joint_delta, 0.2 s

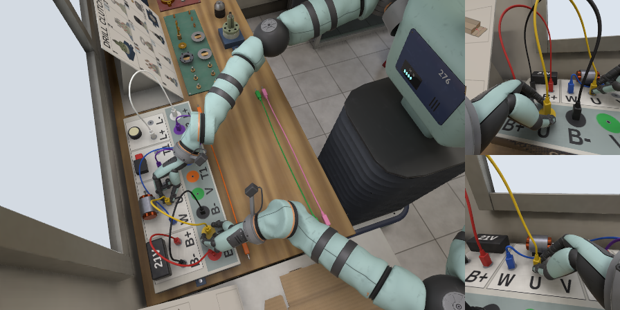R joints 87 24 -76 47 64 -28 96, 752 16 48, 19 67 -72, 97 -25 2, 0, tips 13 33 104, 13 50 106, 6 38 52. L joints 77 52 -77 93 33 -57 150, 675 124 46, 42 -54 -73, -84 -53 -9, 12, tips 13 -22 105, 13 -57 105, 5 -36 62. Torso joints 181. Base. Camera 649 290 746, -11 -44 -89, -95 30 -3

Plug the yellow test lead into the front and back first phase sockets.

R500499500499500500499500t505534479i509461475m500500500 L500501500499500503498499t500499500i499501500m500500502 B500500500
